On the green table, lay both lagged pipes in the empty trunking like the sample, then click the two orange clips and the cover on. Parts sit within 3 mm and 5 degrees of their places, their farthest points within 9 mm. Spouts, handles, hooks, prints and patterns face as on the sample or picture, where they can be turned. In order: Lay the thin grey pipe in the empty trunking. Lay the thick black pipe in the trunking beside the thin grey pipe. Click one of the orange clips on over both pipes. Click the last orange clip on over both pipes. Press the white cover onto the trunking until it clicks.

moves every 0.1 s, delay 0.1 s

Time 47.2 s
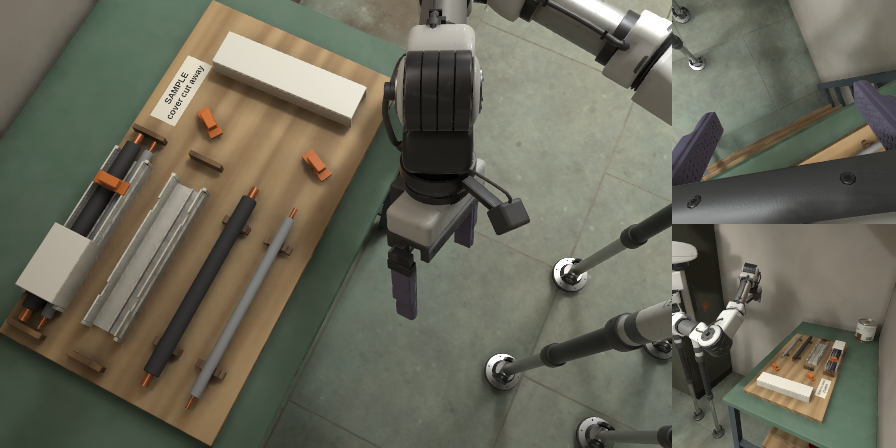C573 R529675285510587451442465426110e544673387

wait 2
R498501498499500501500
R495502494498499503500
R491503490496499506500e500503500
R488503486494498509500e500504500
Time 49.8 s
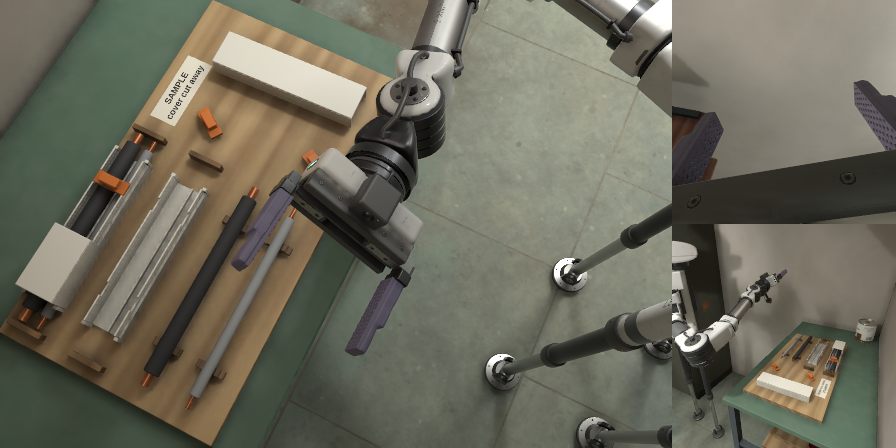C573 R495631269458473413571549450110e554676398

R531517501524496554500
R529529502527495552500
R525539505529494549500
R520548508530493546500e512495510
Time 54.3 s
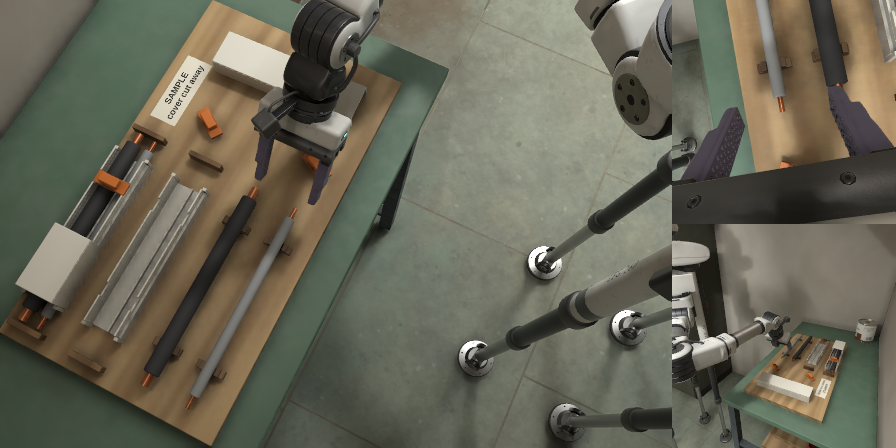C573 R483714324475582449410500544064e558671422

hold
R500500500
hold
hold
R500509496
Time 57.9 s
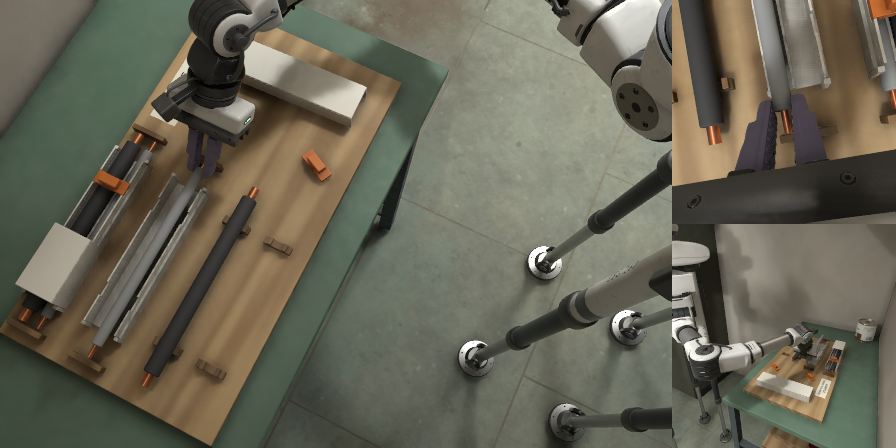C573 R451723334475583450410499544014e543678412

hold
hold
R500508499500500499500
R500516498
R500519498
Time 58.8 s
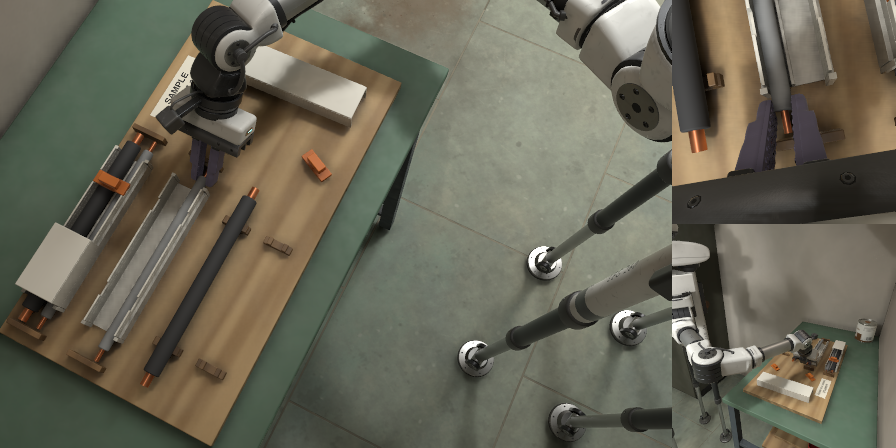C573 R451731333475583450410500545014e542681411

hold
hold
hold
hold
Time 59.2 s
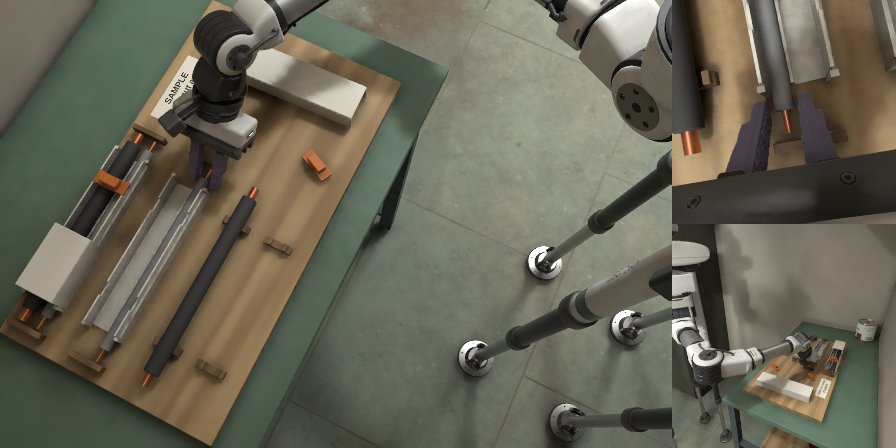C573 R451733333475583450410500545022e542682411

hold
hold
hold
hold
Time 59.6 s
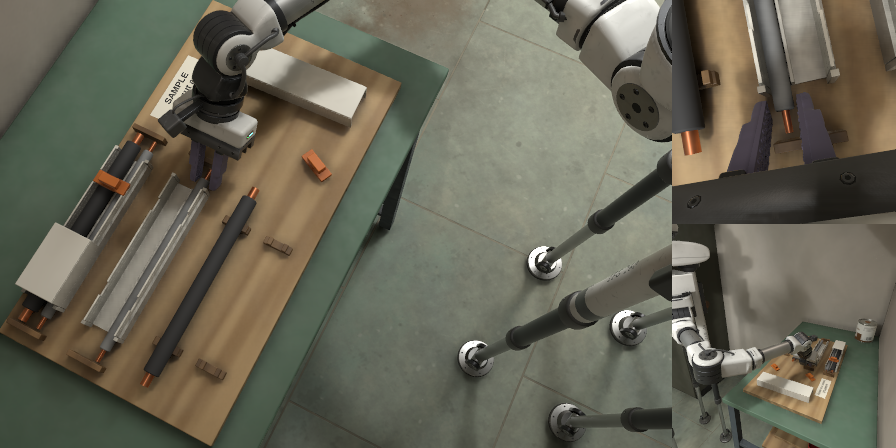C573 R451733333475583450410500545022e542682411

hold
R500487500
R501473500500500500518
R506459499
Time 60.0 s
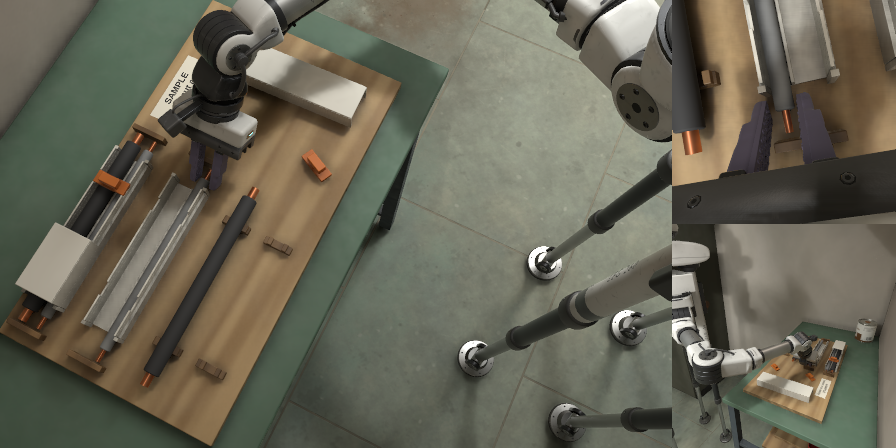C573 R451733333475583450410500545022e542681411

R512455497
R521456494499500501500
R529465492
R534491491498500501500
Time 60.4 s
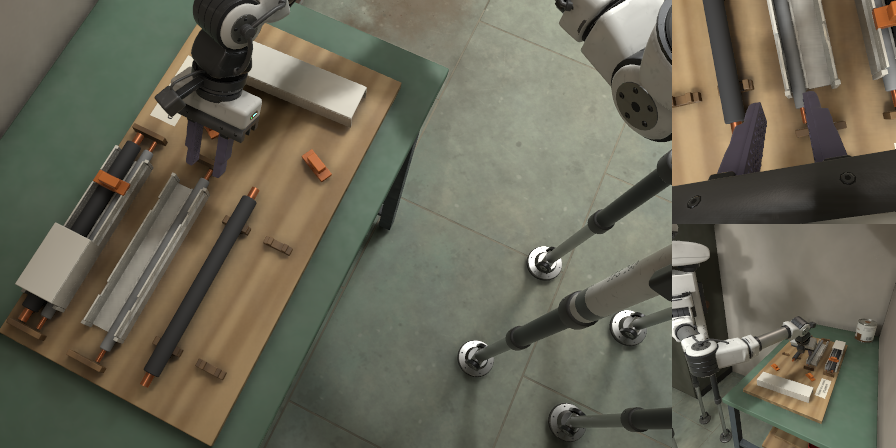C573 R456714332475583450410499544039e545672414

R534515490
R525528493
R514526496
R505516498
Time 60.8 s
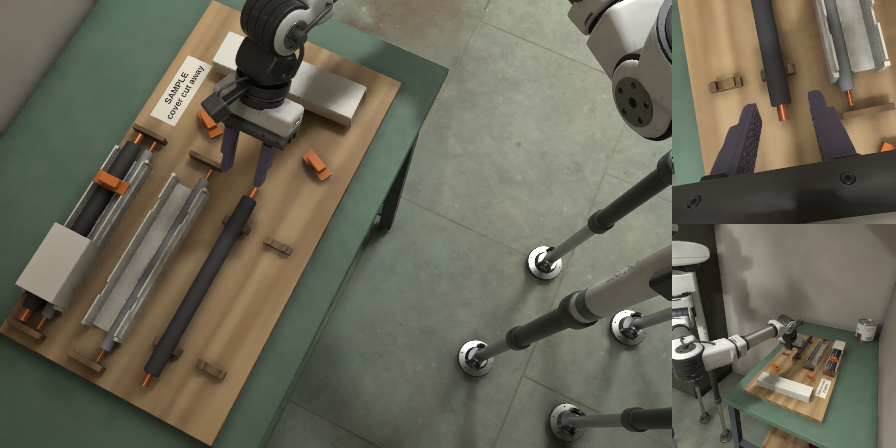C573 R468715329474582448411499545040e552673419

hold
hold
hold
R497507495
R495514491500499500500
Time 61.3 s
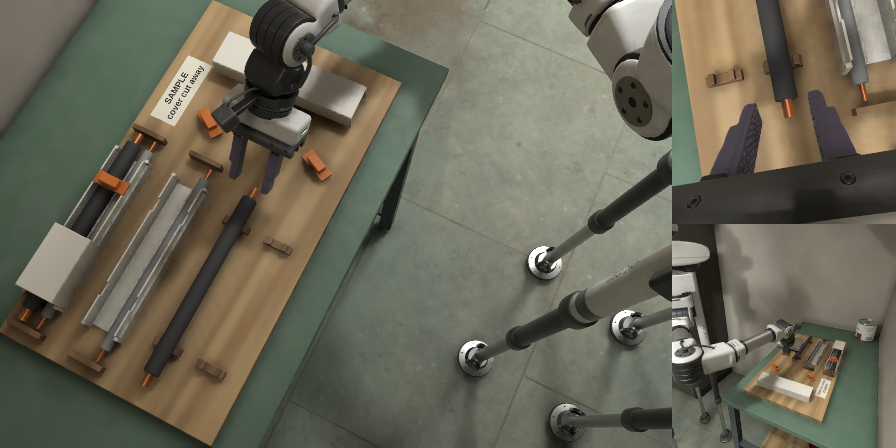C573 R470720328474582448410499545040e553675419

R495518490
R497517493
R498515495
R499513497
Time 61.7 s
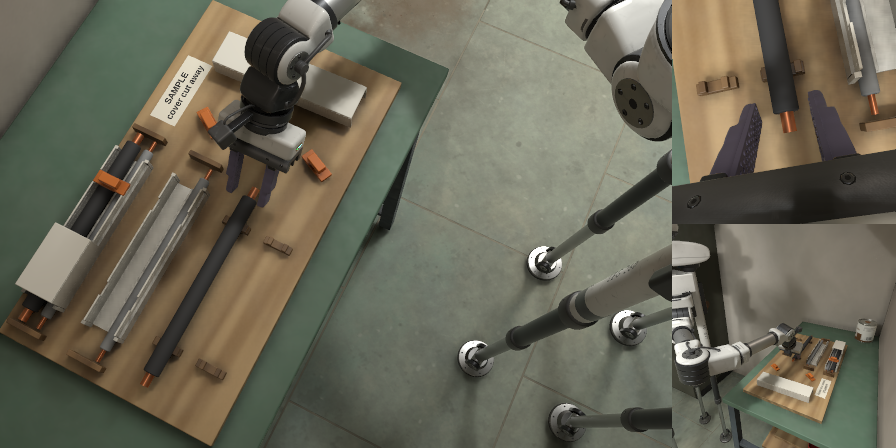C573 R468726325474582448410500544040e550678417

R499508498
hold
hold
R500500500500500500460
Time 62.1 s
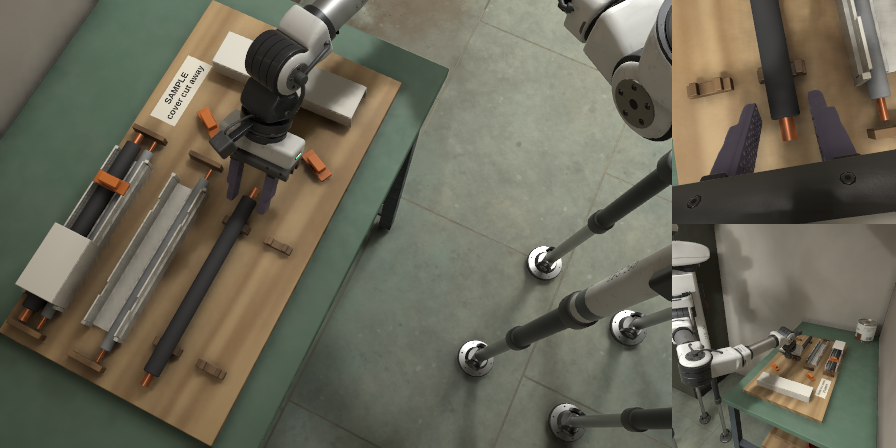C573 R468730324474581448410500544040e549680416

hold
hold
hold
hold
hold
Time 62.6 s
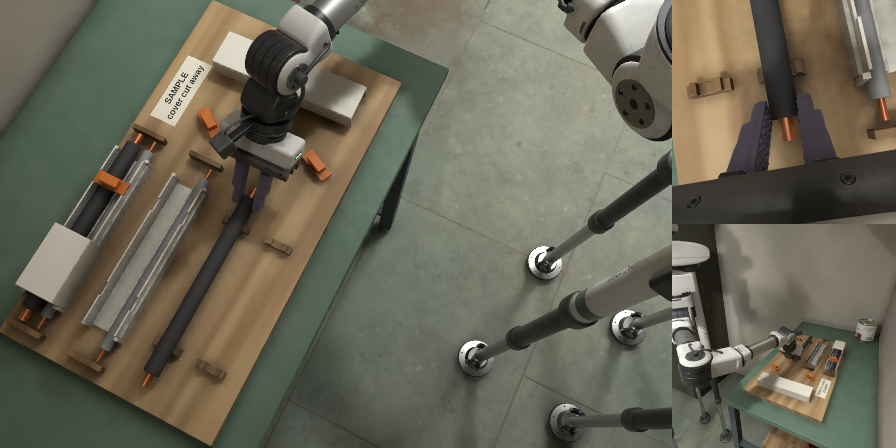C573 R468730324474581448410500544023e549680416

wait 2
R494489503
R487478507501500500500
R476469512
R467470516501500500500
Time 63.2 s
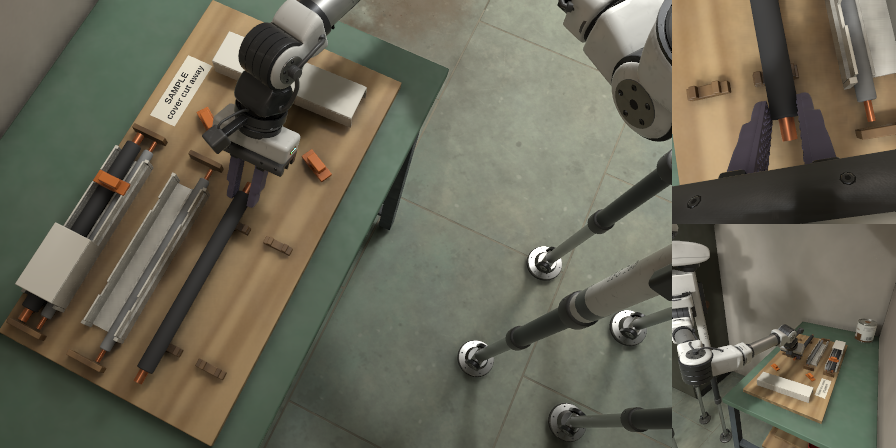C573 R466727325474582448410500544022e548677416

R459477519501500499500
R458487520502500499500
R467501516
R478510511
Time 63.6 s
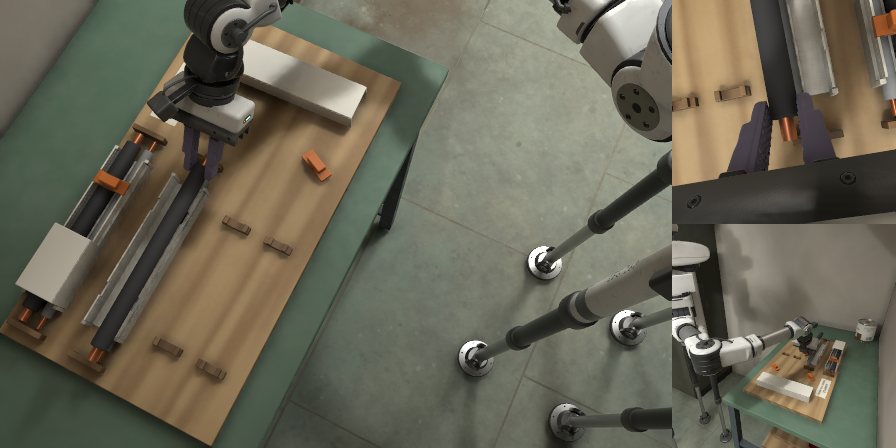C573 R450717332476583450410500543022e540673410

R490510505
hold
R500500500
hold
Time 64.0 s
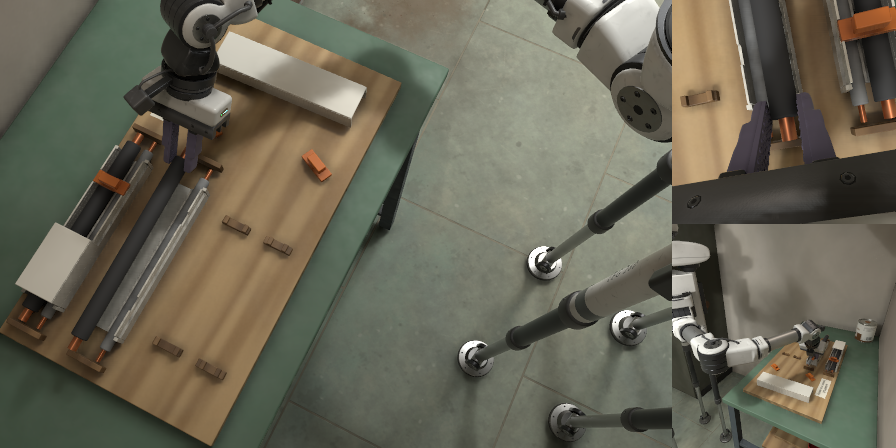C573 R444720335476584451410499543022e538675408

R500501500
R501508500501501500500
R501515499501501499500
R501517499501501499500
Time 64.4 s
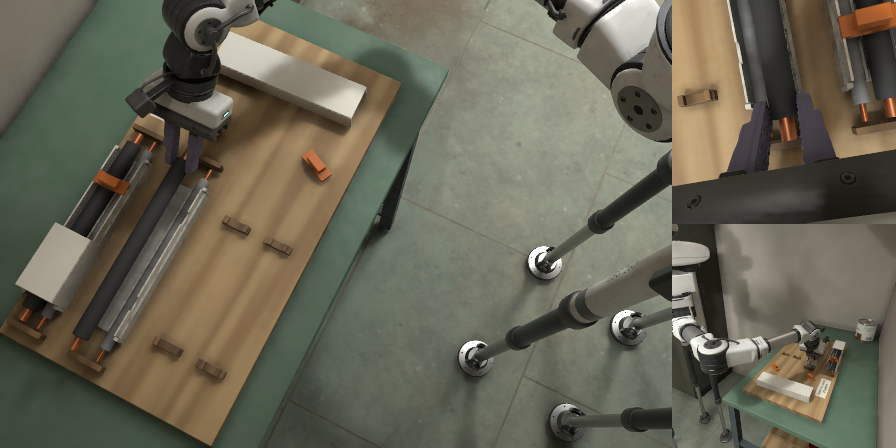C573 R445722335476584452410499544022e538675408

R500515500
R500512500
R500511500500500500510
R500507500500500500507
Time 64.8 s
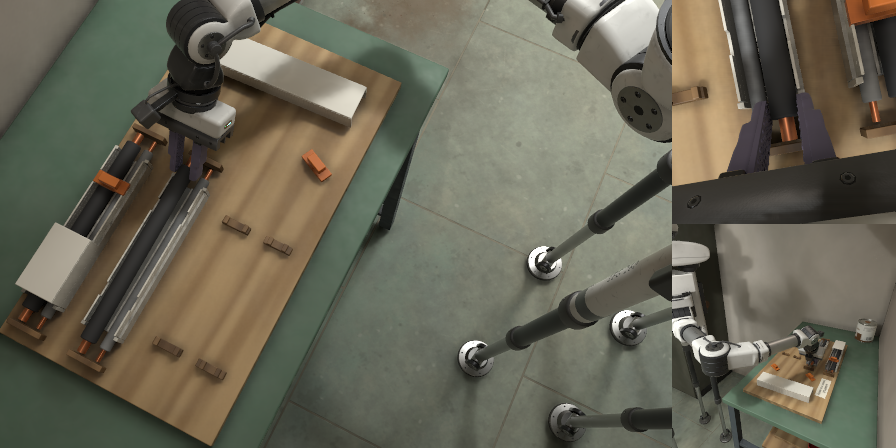C573 R445728335476585453410500544022e537677407

hold
hold
hold
hold
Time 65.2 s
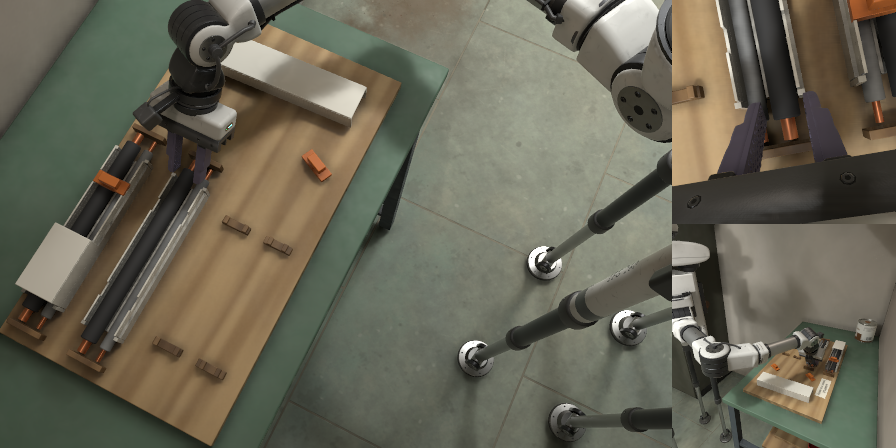C573 R445729335476585452410500544032e538678407

hold
hold
R507492500500502500516
R517486501500505500500
R531486504500509500500e525490521
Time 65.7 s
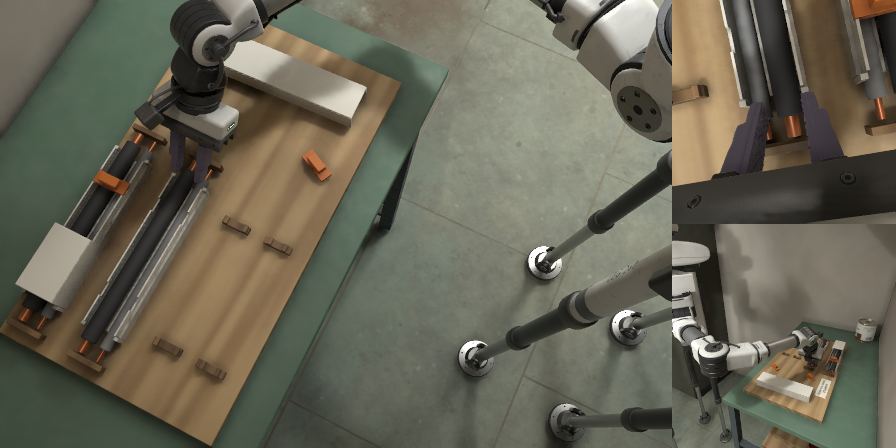C573 R446727335475585453411500546029e538678408

R543492505500512500500e536492527
R549496506500514501500
R550496505499514501500
R550496505499514500500
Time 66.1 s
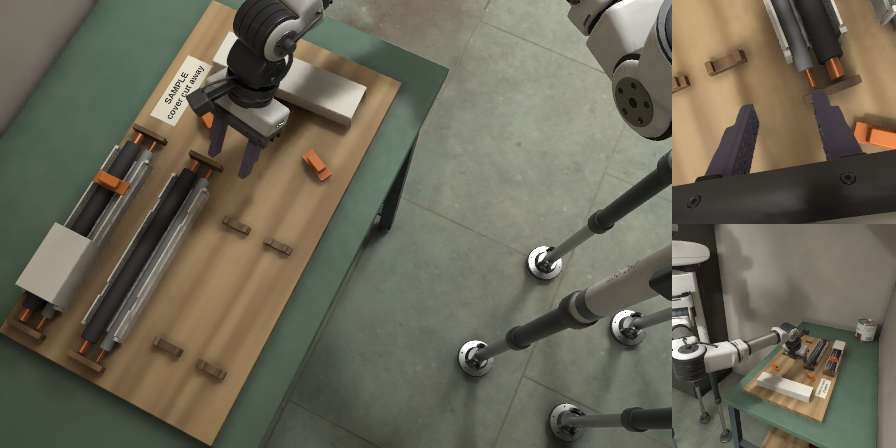C573 R464724337467585458421499561045e551673418

R550496505499513500500
R549497505499513500500
R547497505499513500500
R539497504499511500500
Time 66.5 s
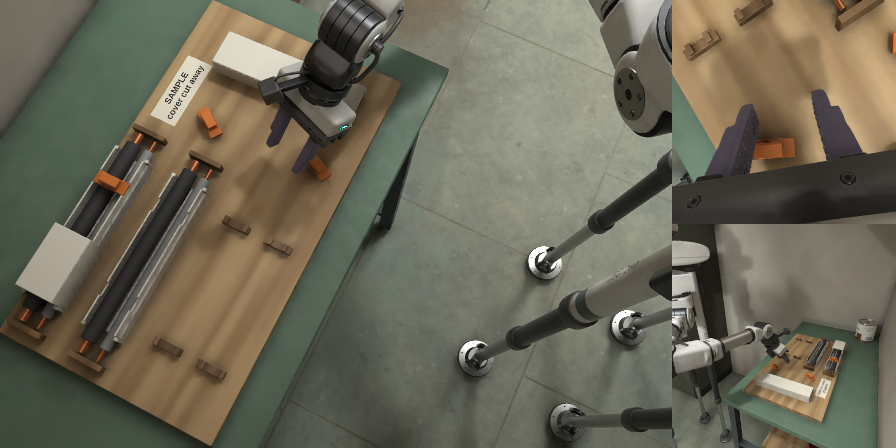C573 R484722340459584464434499575045e568669426

R529497503500508499500
R516499502500504499500
hold
hold
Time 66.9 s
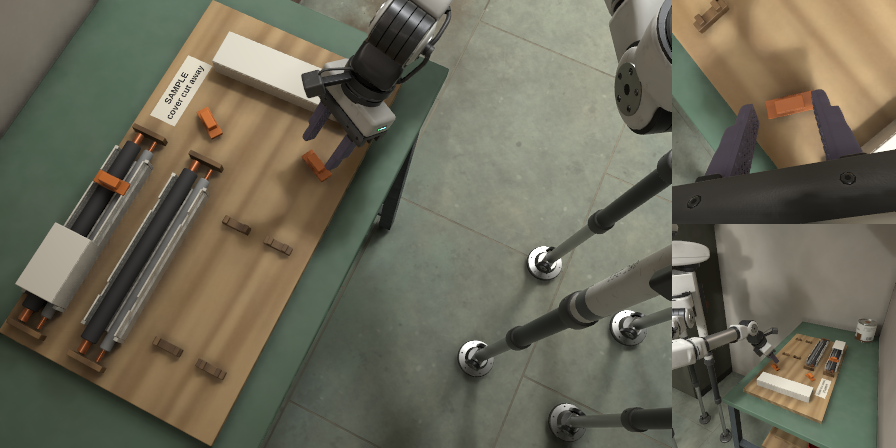C573 R494721341456584468441500581045e578667429

R499500500500500500500
hold
hold
R497507499500499500500
R495515498500498500500
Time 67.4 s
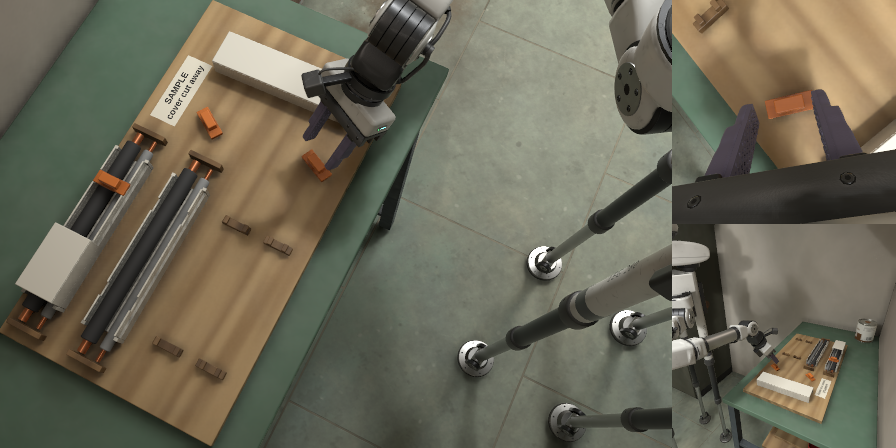C573 R494722341456584468441500581045e578667429

R494518497500498500500
R495516498
R497514498
R498513498
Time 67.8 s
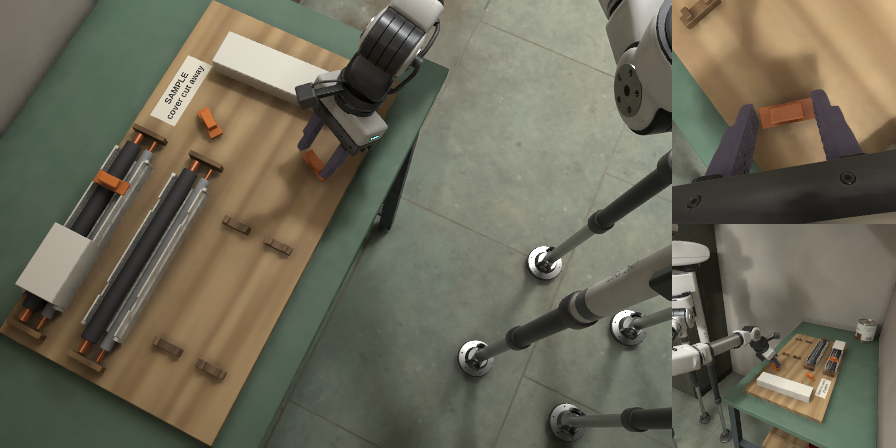C573 R492728340456584467440500580045e576671429

R499508499
hold
R500500500
R500500500500500500460
R500500500500500500460
R500500500500500500460
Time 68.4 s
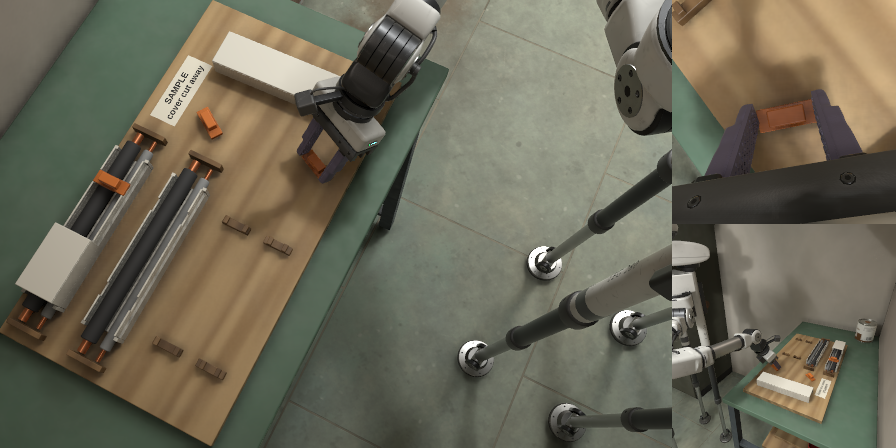C573 R492731340456584467440500580045e575673428

hold
R500500500500500500466
hold
hold
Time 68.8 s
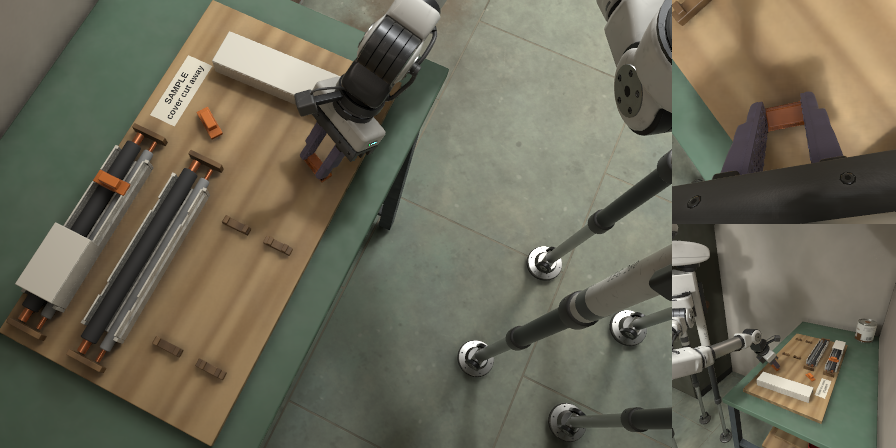C573 R492731340456584467440500580029e575673428

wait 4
R492491498500497500500
R481482495501495499500
R468479490502491498500
R458481486502488498500
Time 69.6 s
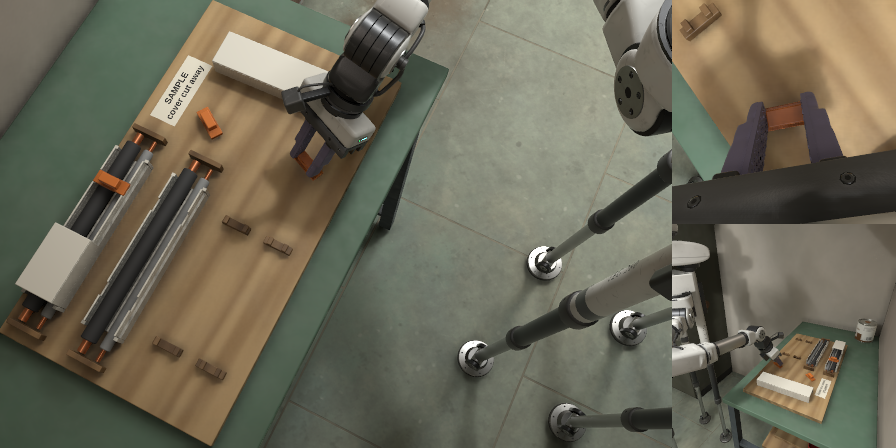C573 R487727338459584466436500577029e571670427

R452483484502486498500
R450486484503485499500
R450490484503485499500
R450494484502487499500
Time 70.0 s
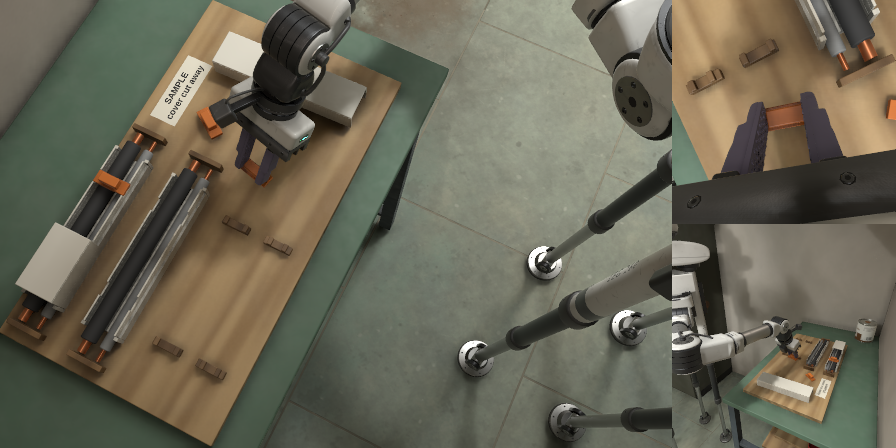C573 R467720331468587461422499562029e553667419

R449496484502488499500
R450498485502489499500
R458499488502491499500
R469500491502494499500
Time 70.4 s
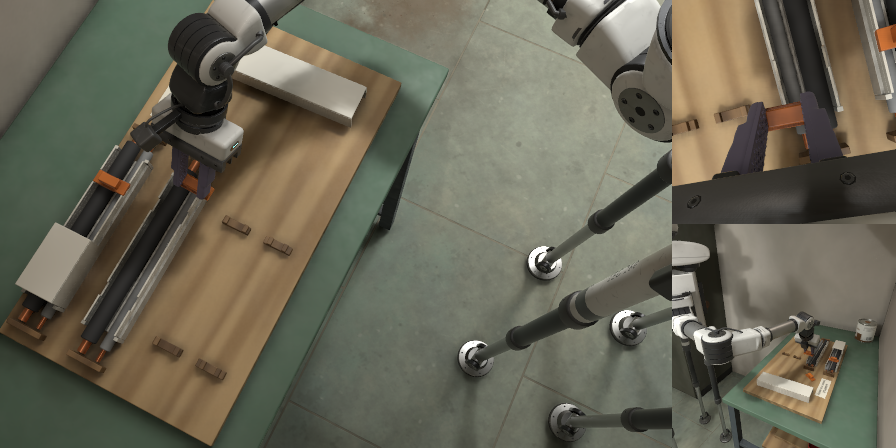C573 R447718324478588459412500548029e535668405

R483500495501497500500
hold
hold
hold
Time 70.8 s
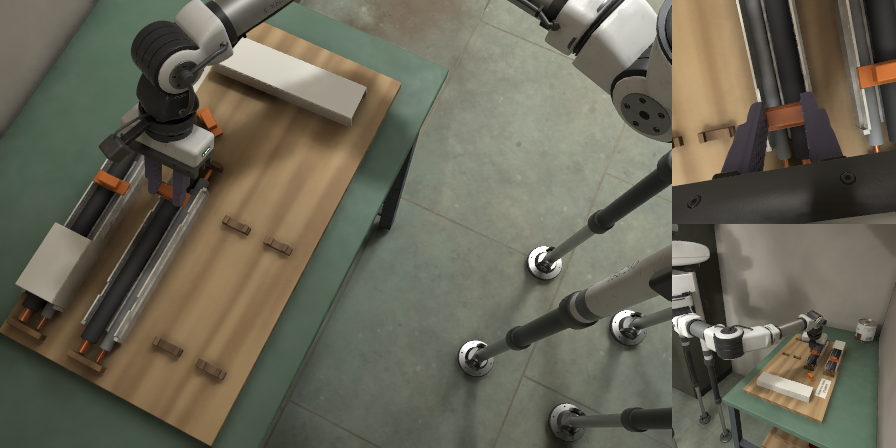C573 R441718322480589459410500544029e528669397

hold
R497505493502500499500
R495509487504500498500
R496511488504500498500
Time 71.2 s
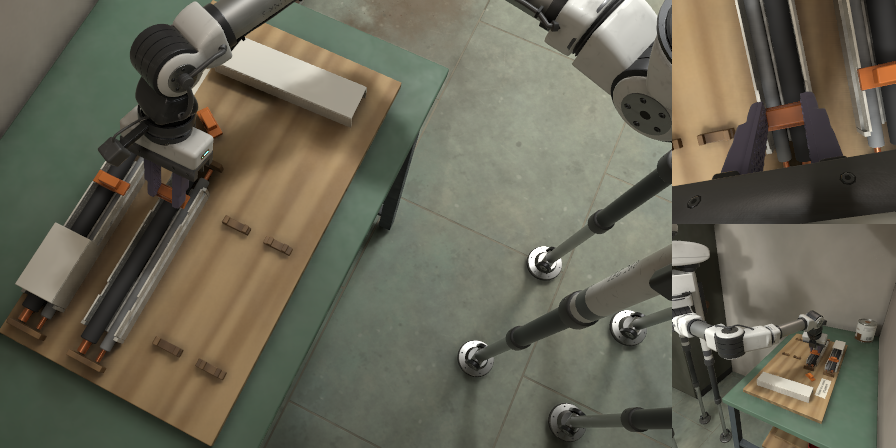C573 R441720321480590460410500544029e527669397

R498511494
R500509498501500500500
R500507499
R499503498
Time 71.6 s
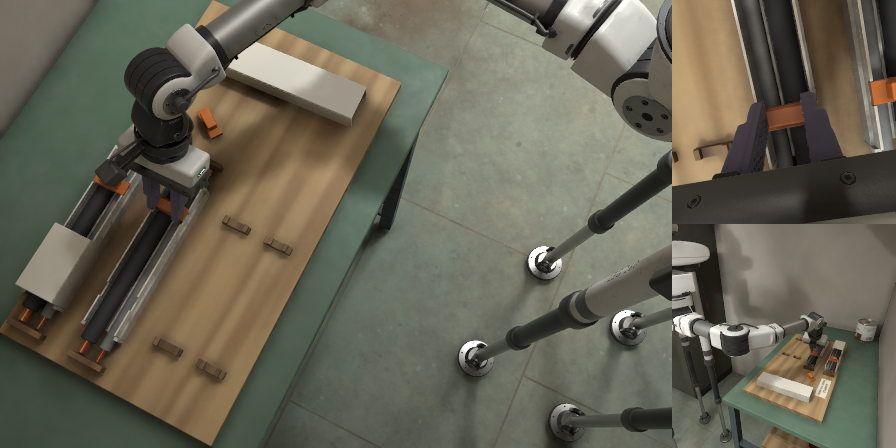C573 R440724318481591463410499544029e524669392

R498501497
R497501497
R497501498498500501500
R498502499493500503500
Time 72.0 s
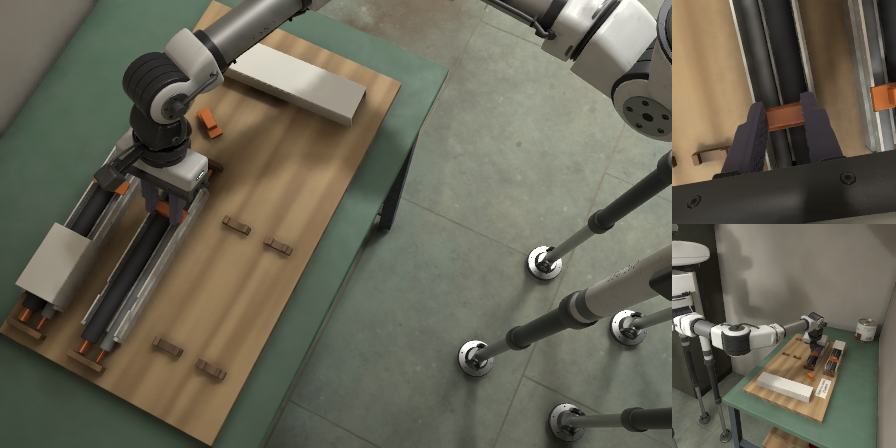C573 R439724317482591463410500544029e524670392

R499503499489500506500
R500509499490500506500
R500513500493500504500
R500518499
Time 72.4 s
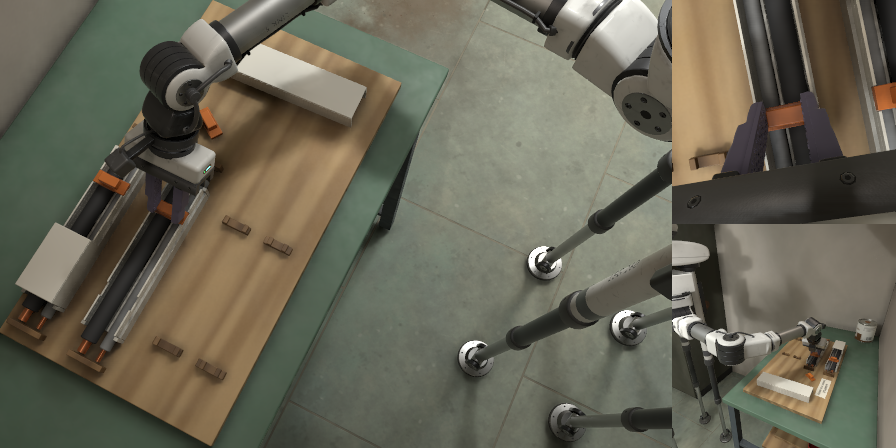C573 R439725318476584452410499544029e527675397

R499523499500500500500
R499526499
R499528499
R499529499
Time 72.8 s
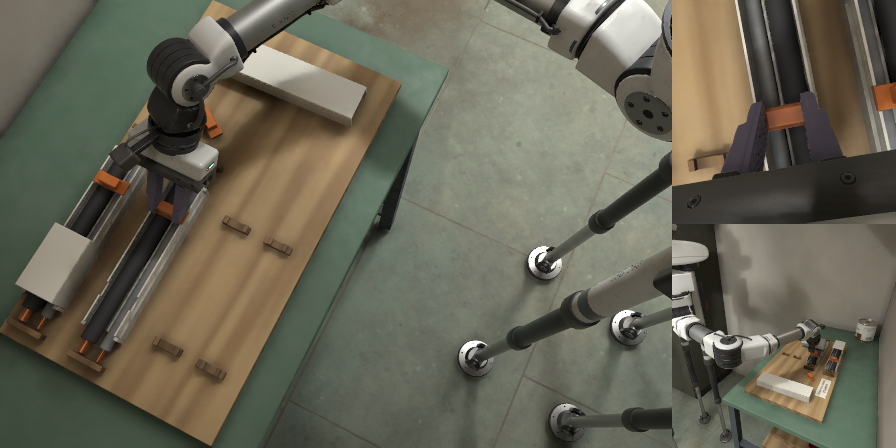C573 R439725318474582450410499544029e529677398

R499528499
R499522499
R499514499
R499506499
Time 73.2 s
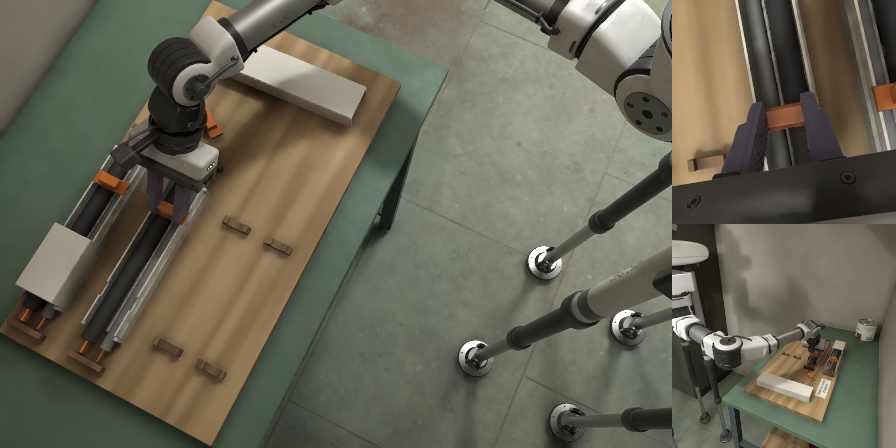C573 R439725318474582449410499544029e529678398

R499499499
R499498499
hold
hold
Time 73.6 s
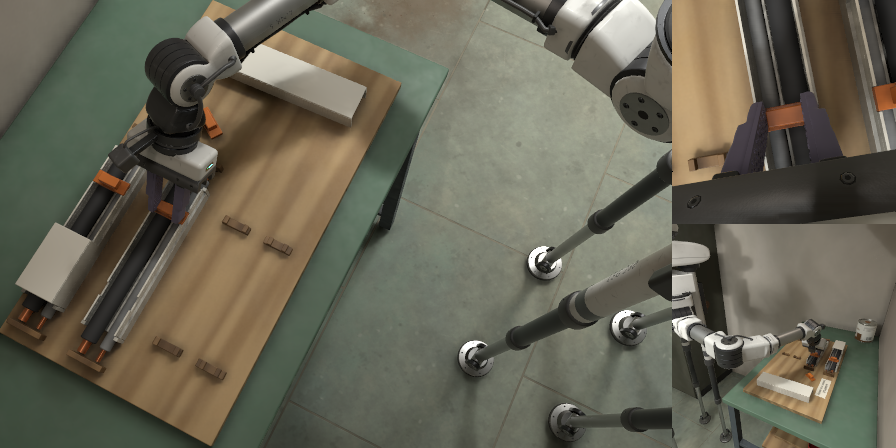C573 R439725318475583450410499544029e529677398

R499499500500500500510
R499500500
hold
hold
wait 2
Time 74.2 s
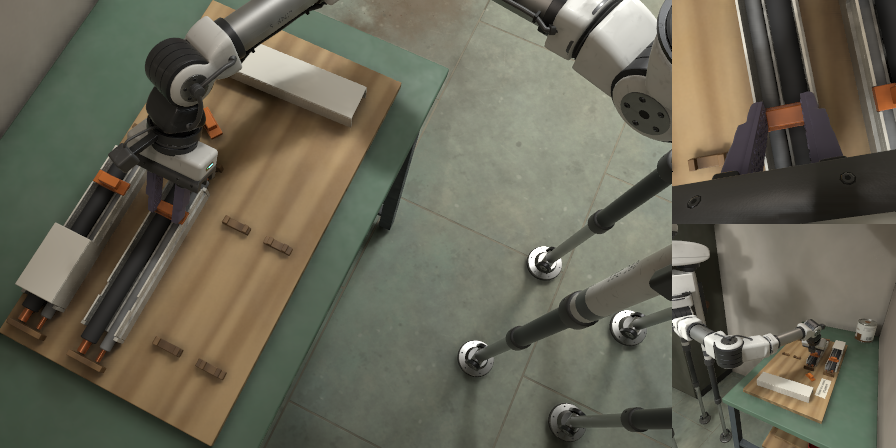C573 R439725318475583450410499544029e529677398

hold
hold
hold
hold
R502487504500500500507
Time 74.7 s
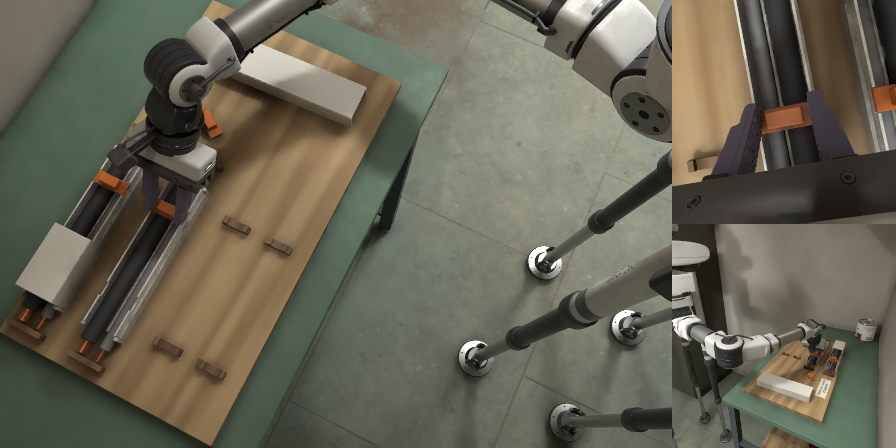C573 R439725318475583450410499544039e529677398

R503475509500501500500
R507476520500508500500
R510488531500515500500
R513497540499519501500
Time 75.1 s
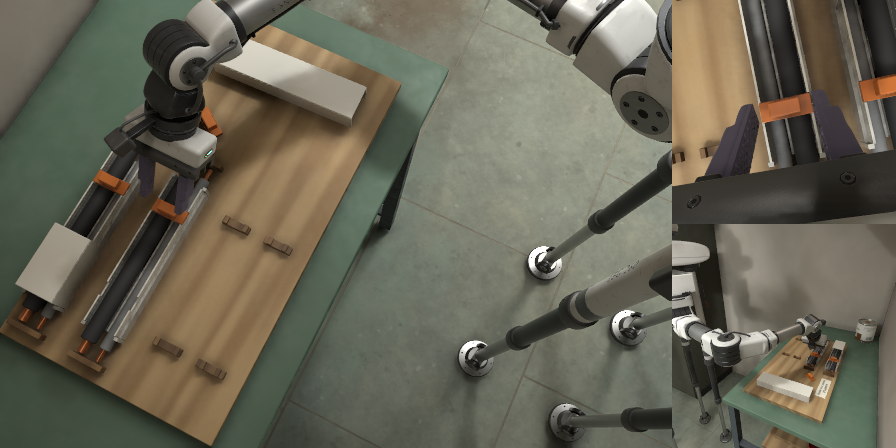C573 R441718322473583451412499547046e531673401

R515500544499519501500
R516502546499519500500
R516502546499519500500
R516503546499519500500
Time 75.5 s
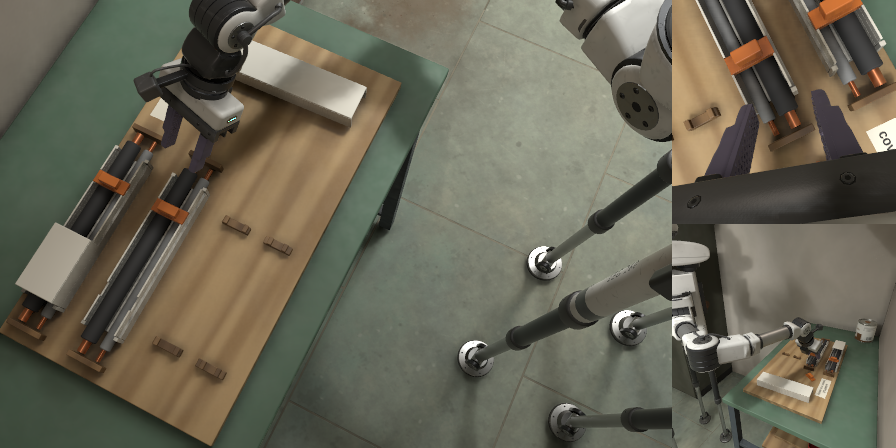C573 R446717339460582459428499569046e545669414

R515504543499518500500
R511509532499514500500
R507513520500508500500e514506507
R503511509
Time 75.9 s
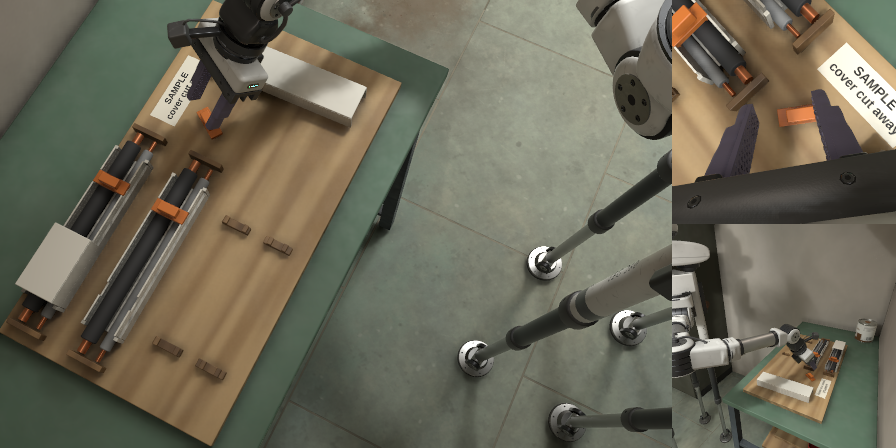C573 R451718355452582468445500584046e558667422

R501505503500501500500
hold
hold
R496510498
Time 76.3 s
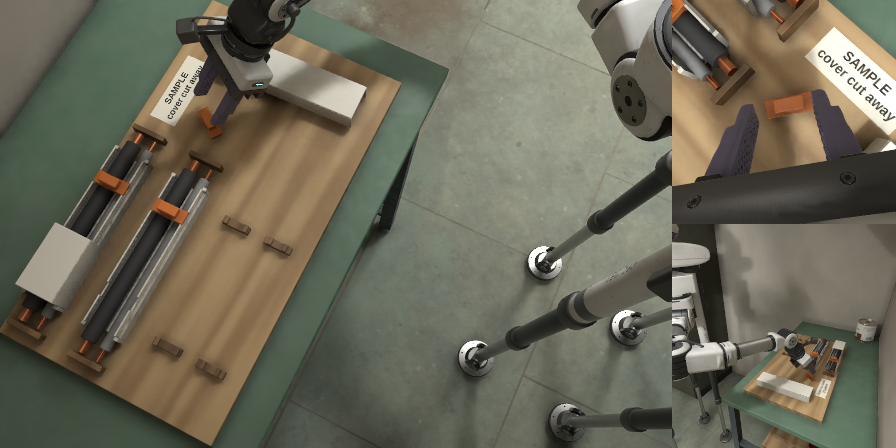C573 R452722359450581470449501586046e559669422

R492519497501500499500
R492523496
R494520497
R497512499
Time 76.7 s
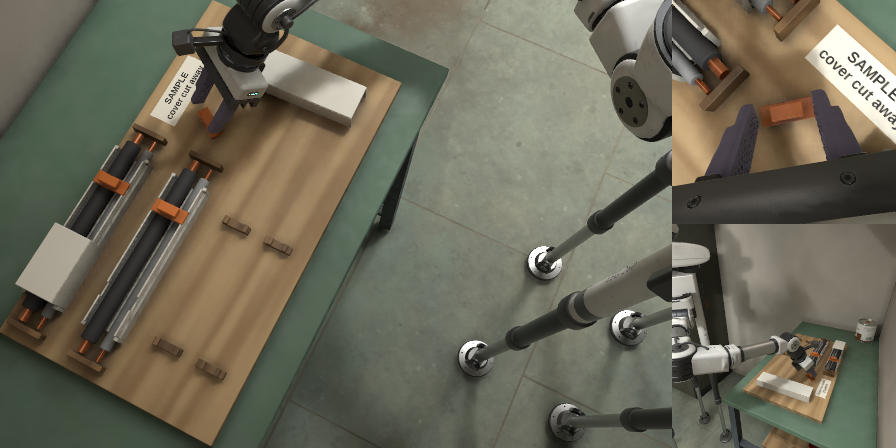C573 R450728358451582471449500586046e556672421

R499505500
hold
R500500500500500500460
R500500500500500500460
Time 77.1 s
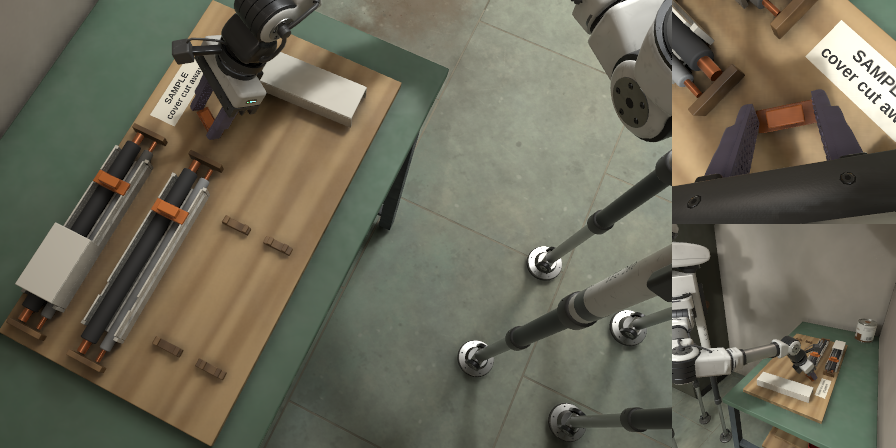C573 R449731357451582471449500586046e555673421

R500500500500500500460
R500500500500500500460
hold
hold
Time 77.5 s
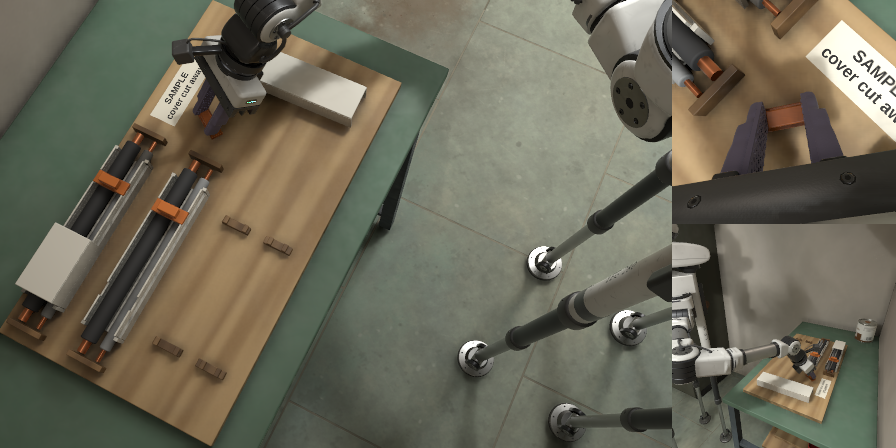C573 R449731357451582471449500586029e555673421

hold
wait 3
R497489491500498500500
R492478480500495500500
R487473466501491499500
